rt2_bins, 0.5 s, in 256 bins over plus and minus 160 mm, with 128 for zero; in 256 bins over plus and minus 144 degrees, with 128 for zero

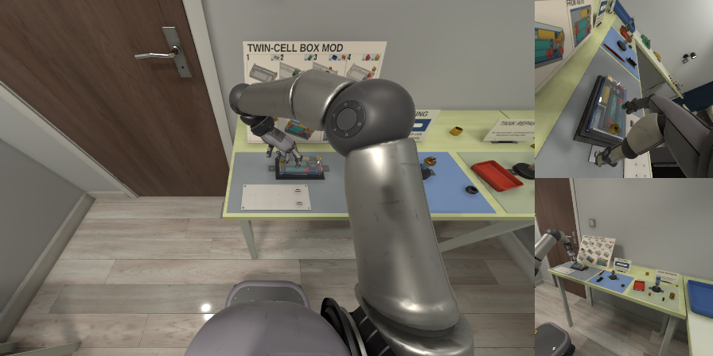R 483 -42 50, -2 -5 -100, -41 -91 5, 79, tips 13 -7 104, 20 86 105, 6 85 105, -8 34 55. Base. Camera 124 0 457, 58 1 -82, 1 -100 0

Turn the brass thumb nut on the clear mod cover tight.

0 127 132 139 130 127 157 2 128 128 128 128 128 128 128 128 128 128 128 128 128 128 128
